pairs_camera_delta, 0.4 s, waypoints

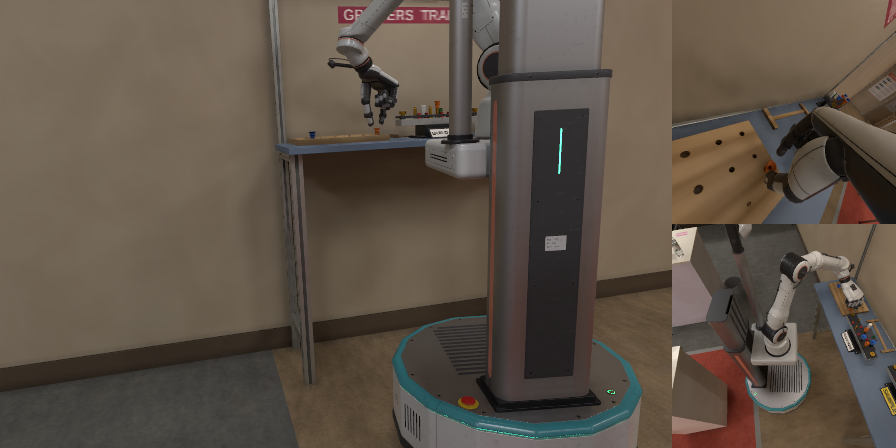R 151 -374 1740, 9 96 25, 71 -24 66, 15, tips 31 38 177, 30 93 178, 8 57 91, -14 54 84, -30 53 77. Base. Camera 934, -5 -98 -21

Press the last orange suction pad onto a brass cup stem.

position x=+0 y=+2 z=+0 rotation rx=+0.0 ry=-0.3 rz=+0.3 grip=-1 thumb thumb_x=+0 thumb_y=+0 thumb_z=+0 middle middle_x=+0 middle_y=-1 middle_z=+1 ring ring_x=+0 ring_y=+0 ring_z=-1 little little_x=+1 little_y=+0 little_z=+0 | base forward=+0 left=+0 turn_left=+0.0
